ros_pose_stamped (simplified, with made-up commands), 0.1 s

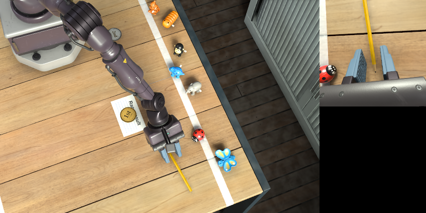R 494 246 733, 59 10 -80, 17 -99 0, 28. Camera 852 85 1967, -37 13 -92, 31 95 1
pose: {position: {x: 0.4943, y: 0.2460, z: 0.7334}, orientation: {x: -0.946, y: -0.081, z: -0.314, w: 0.026}}
gripper: {position: 0.0283}

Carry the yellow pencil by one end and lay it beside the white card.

pose: {position: {x: 0.4943, y: 0.2460, z: 0.7314}, orientation: {x: -0.945, y: -0.082, z: -0.314, w: 0.026}}
